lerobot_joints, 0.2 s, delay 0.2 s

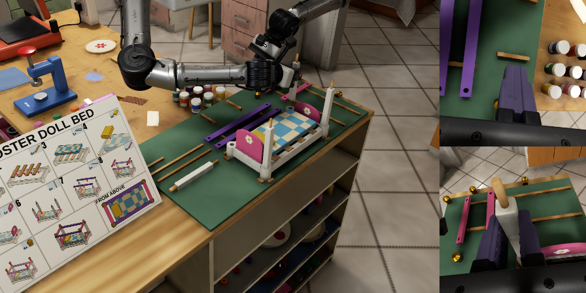R joints 57 32 -71 92 124 -46 -68, 509 6 188, -13 93 -34, 99 14 0, 16. L joints 79 29 -103 119 78 -42 11, 374 -36 151, -9 -60 -79, -97 -12 21, 0. Torso joints 411. Base. Camera 1293 -849 817, -63 46 -63, 59 81 1
{"right_j1.pos": 57.1, "right_j2.pos": 32.1, "right_j3.pos": -71.4, "right_j4.pos": 92.5, "right_j5.pos": 123.6, "right_j6.pos": -46.4, "right_j7.pos": -68.5, "right_grip.pos": 17, "left_j1.pos": 79.1, "left_j2.pos": 28.7, "left_j3.pos": -102.6, "left_j4.pos": 118.8, "left_j5.pos": 78.1, "left_j6.pos": -42.0, "left_j7.pos": 11.1, "left_grip.pos": 0, "t1.pos": 411.0, "forward.pos": 0.0, "left.pos": 0.0, "turn_left.pos": 0.0}

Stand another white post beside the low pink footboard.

{"right_j1.pos": 56.4, "right_j2.pos": 31.9, "right_j3.pos": -71.2, "right_j4.pos": 92.0, "right_j5.pos": 123.6, "right_j6.pos": -46.5, "right_j7.pos": -69.3, "right_grip.pos": 0, "left_j1.pos": 79.1, "left_j2.pos": 28.7, "left_j3.pos": -102.6, "left_j4.pos": 118.8, "left_j5.pos": 78.1, "left_j6.pos": -42.0, "left_j7.pos": 11.1, "left_grip.pos": 0, "t1.pos": 411.0, "forward.pos": 0.0, "left.pos": -0.1, "turn_left.pos": 0.0}
